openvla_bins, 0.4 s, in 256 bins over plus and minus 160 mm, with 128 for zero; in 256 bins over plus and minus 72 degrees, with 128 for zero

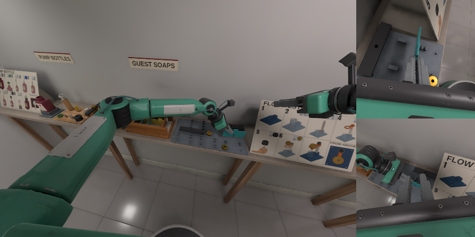R 359 -54 414, -29 -7 96, 94 -22 26, 18. L 275 66 626, 71 58 40, -10 65 -75, 3. Base. Camera 1351, 0 -76 -65

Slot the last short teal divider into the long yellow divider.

128 128 128 128 128 128 41 123 120 124 128 121 126 0 128 128 128
